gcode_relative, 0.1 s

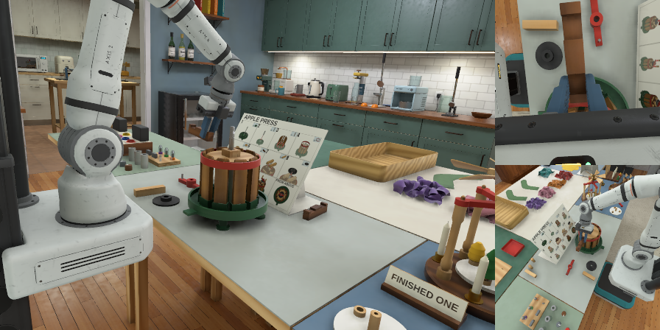R 438 101 229, -9 34 -93, 100 5 -8, 21. Base. Camera -151 -797 428, 63 73 -26, 77 -63 7

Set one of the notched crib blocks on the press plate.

G91 G1 X-13.8 Y-24.4 Z8.9 A-1.2 B0.6 C-0.2 S11.4
